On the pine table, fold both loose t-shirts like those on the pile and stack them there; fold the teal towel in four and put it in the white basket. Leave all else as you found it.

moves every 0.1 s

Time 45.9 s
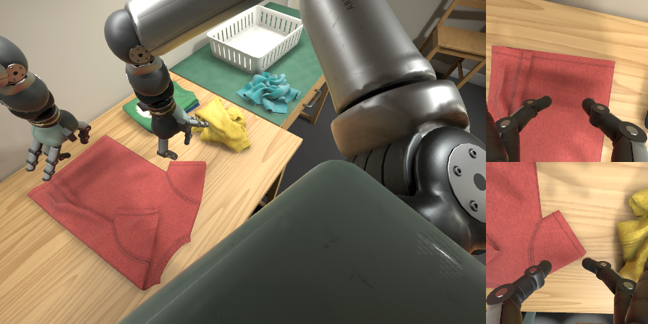C558 R454618338500600500549500587039t500471645i523602630m500528647r477602630e520519351 L381619340473595515549500587040t500529645i523397629m500472647r477399631e392524258 E462557

B501507473
B501504485
hold
hold
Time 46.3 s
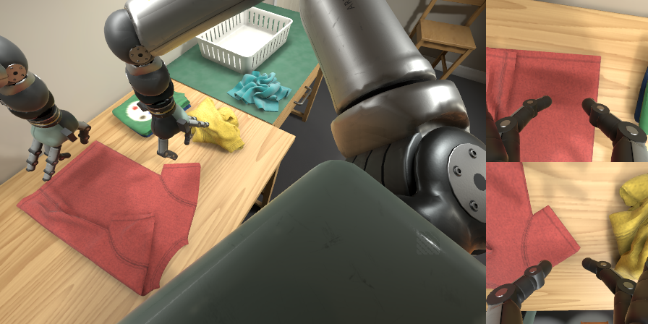C558 R454618338500600500549500587039t500471645i523602630m500528647r477602630e522519351 L380619339473595515549500587040t500529645i523397629m500472647r477399631e392524260 E462557

hold
hold
hold
E513498
E540495
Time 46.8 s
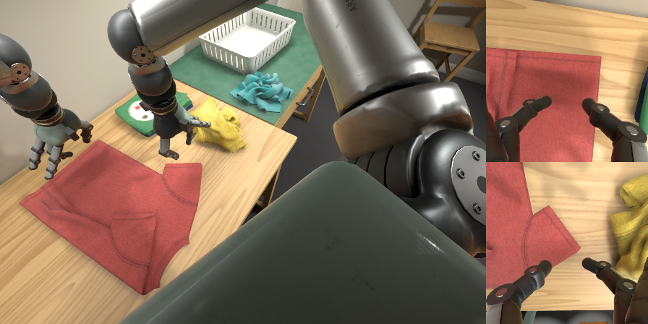C558 R457618339500600500551500586039t500471645i523602630m500528647r477602630e525519350 L383619342474595516552500586040t500529645i523397629m500472647r477399631e393524262 E463557

E575492
E605488
E624486
E627486
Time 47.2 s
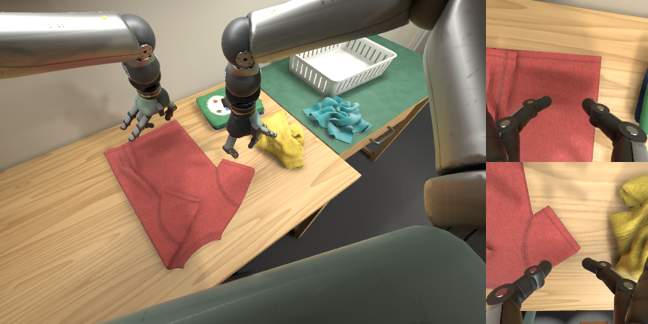C555 R499619346500600500579500561039t500471645i523602630m500528647r477602630e566520331 L432620376481595524579500561040t500529645i523397629m500472647r477399631e411524298 E485555

E613487
E585490
hold
hold
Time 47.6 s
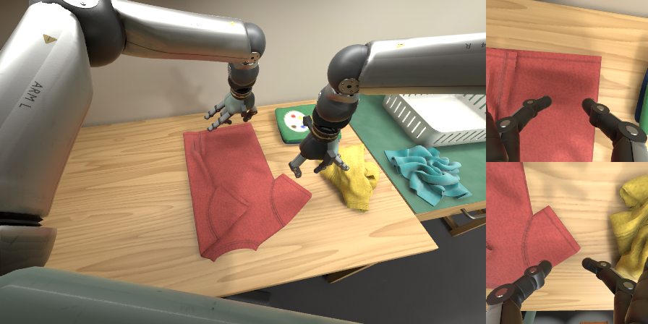C553 R547620335500600500597500523039t500471645i523602630m500528647r477602630e601520294 L497620390493595530597500523040t500529645i523397629m500472647r477399631e446525328 E509552

hold
hold
hold
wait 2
R500505497t500501500m500498500 L502505507t500499500m500501500r500498498
